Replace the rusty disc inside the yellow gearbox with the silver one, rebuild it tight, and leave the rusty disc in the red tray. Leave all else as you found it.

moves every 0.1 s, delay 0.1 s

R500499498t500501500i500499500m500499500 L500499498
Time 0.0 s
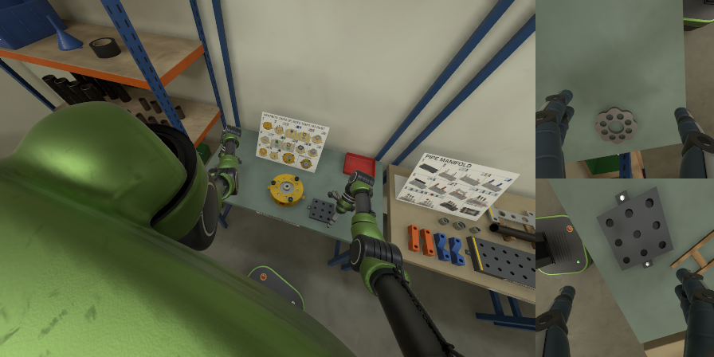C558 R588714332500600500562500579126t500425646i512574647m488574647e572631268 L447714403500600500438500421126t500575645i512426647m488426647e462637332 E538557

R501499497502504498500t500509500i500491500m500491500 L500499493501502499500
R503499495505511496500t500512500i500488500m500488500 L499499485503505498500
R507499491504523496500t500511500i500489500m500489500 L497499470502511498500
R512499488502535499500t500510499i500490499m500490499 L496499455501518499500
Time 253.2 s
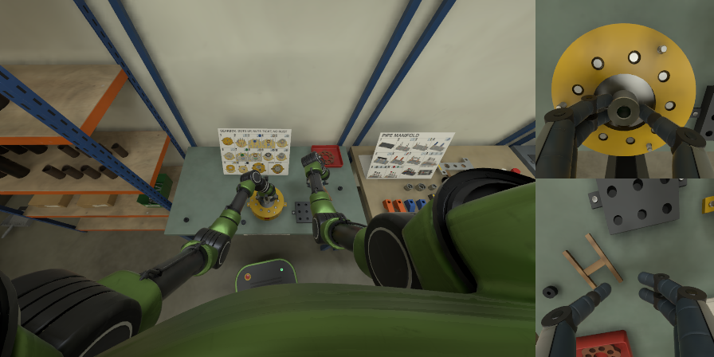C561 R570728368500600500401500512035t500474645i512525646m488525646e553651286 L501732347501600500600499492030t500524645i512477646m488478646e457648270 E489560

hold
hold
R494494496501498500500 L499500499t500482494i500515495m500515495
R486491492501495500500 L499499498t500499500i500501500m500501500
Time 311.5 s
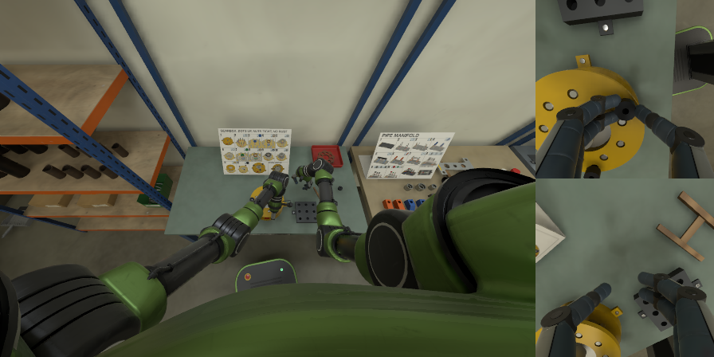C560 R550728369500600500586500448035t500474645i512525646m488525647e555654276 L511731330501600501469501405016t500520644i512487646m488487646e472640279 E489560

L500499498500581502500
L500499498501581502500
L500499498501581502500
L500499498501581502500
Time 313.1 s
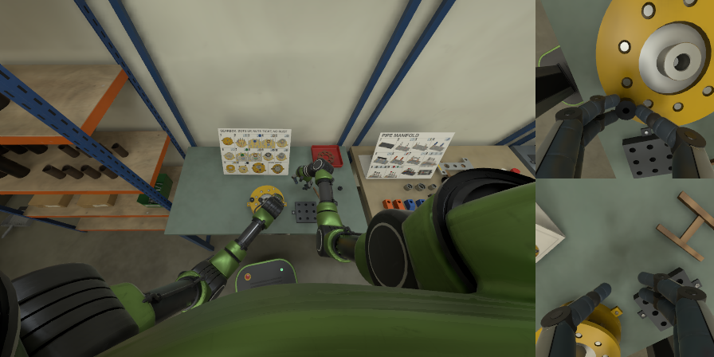C560 R550728369500600500585500448035t500474645i512525646m488525647e555654276 L511731329499600500536501593020t500522644i512485647m488485646e454655246 E489560

Lt500503500i500497500m500496500
Lt500506501i500490500m500490500
Lt500504501i500489500
Lt500501501i500493500
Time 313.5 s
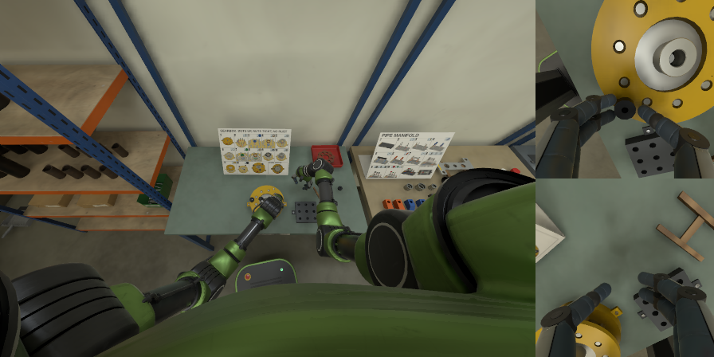C560 R549728369500600500585500448035t500474645i512525646m488525647e555654276 L511731330500600500539500592033t500528645i512477647m488477646e453655246 E489560

L499499498500491500500i500498500
L499498498500474500500
L500497499500458500500
L500497499500443500500
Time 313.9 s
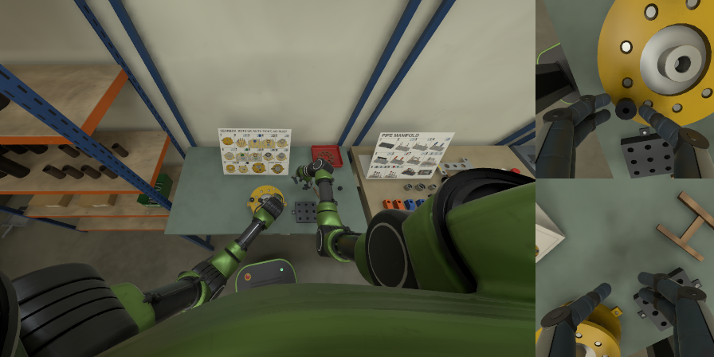C560 R550728369500600500586500448035t500474645i512525646m488525647e555654276 L511731329500600499525501597035t500527645i512474647m488475646e454655246 E489560

L500497500501432500500
L501497501501424500500
L501497501502421501500
L500497501501420501500
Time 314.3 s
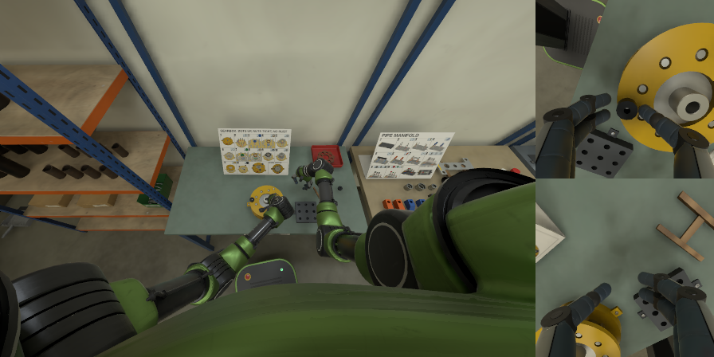C560 R549728369500600500585500448035t500474645i512525646m488525647e555654276 L511730329501600499444502583035t500527645i512474647m488474646e463653254 E489560

L500498500500419502500
L499498500500419501500
L499498500499419501500
L498498499499420501500
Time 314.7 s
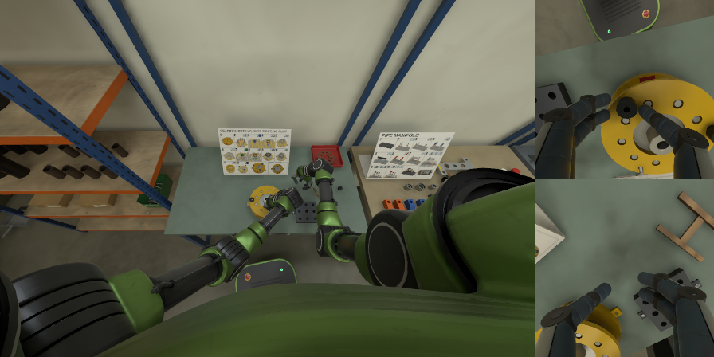C560 R549728369500600500585500448035t500474645i512525646m488525647e555654276 L511730330501600501400501507035t500527645i512474647m488474646e473646267 E489560

L498498499498420501500
L498498498498420500500
L498498498498419500500
L498498498498419499500
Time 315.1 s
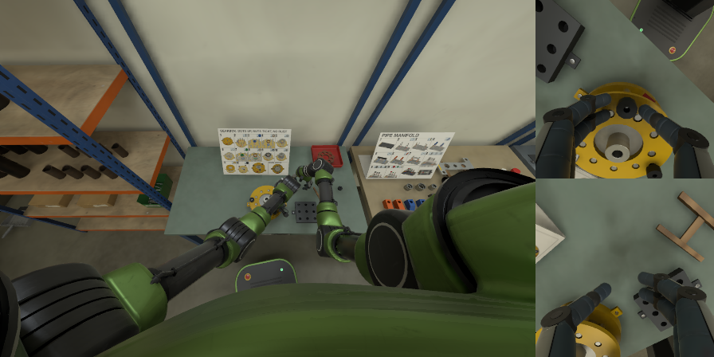C560 R549728369500600500585500448035t500474645i512525646m488525647e555654275 L511730330500600502432501427035t500527645i512474647m488474646e476639277 E489560

L498498498498419499500
L499498498499419499500
L499499498499419498500
L500499498499419498500
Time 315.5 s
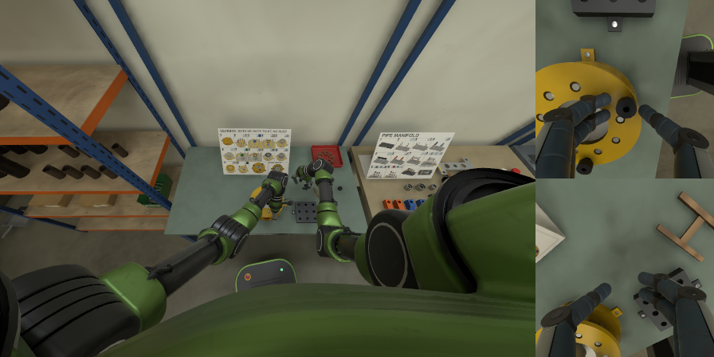C561 R549728369500600500586500448035t500474645i512525646m488525647e555654275 L510730330498600502514502401035t500527645i512474647m488474646e469643276 E489560

L500499497499419498500
L500498497500419498500
L500499497500419498500
L500499497501419497500
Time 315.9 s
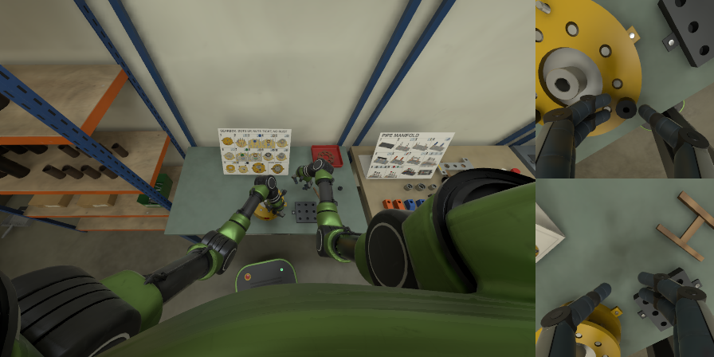C560 R549728369500600500586500448035t500474645i512525646m488525647e555654275 L510730330497600500580502440035t500527645i512474647m488474646e461649268 E489560

L500500498502419497500
L501500498502423498500
L502500499502429498500
L502500500502437498500t500496500i500505500m500505500
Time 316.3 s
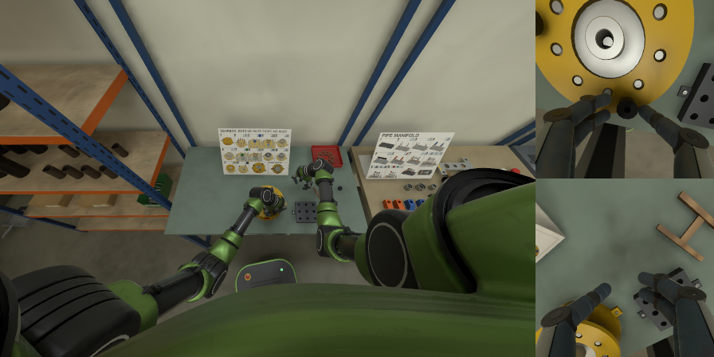C560 R550728369500600500585500448035t500474645i512525646m488525647e555654276 L510731329497600498597503523035t500527645i512474647m488474646e455654253 E489560

L502500500503454498500
L502499500503470498500t500496500i500505500
L501499499502485499500t500496500i500505500m500504500
Lt500496500i500505500m500504500
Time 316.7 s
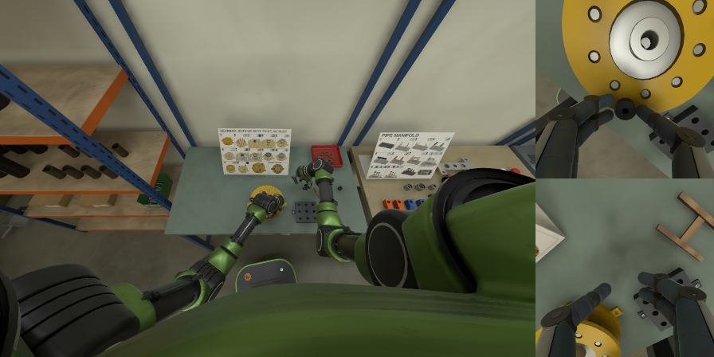C560 R549728369500600500585500448035t500474645i512525646m488525647e555654276 L511731330500600500573500569026t500523645i512480647m488479646e452655247 E489560

Lt500501500i500505500m500504500
Lt500501500i500505500m500504500
Li500501500m500504500
Lm500504500
L500500500500511500500m500505500
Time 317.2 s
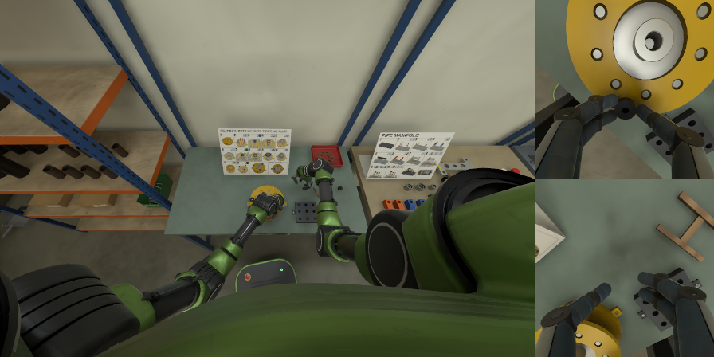C560 R549728369500600500586500448035t500474645i512525646m488525647e555654276 L511731329500600500572500570022t500523645i512483647m488484646e452655246 E489560

L500500500500528500500t500491497i500508497m500505498
L499500500500544500500t500479492i500518493m500514494
L499499500500559499500t500469484i500525488m500522488
L500499500500569499500t500466481i500527487m500525487
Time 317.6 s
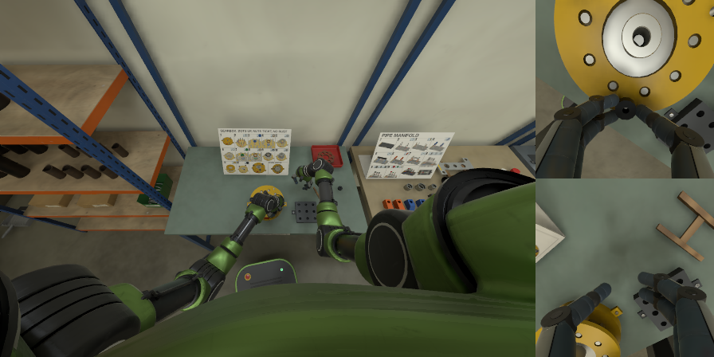C560 R549728369500600500585500448035t500474645i512525646m488525647e555654276 L510731330499600500589501545018t500521645i512486646m488486646e453655250 E489560

L500499500500576499500
L500498500499579499500
L500498500499581499500t500468483
L500498500498581499500
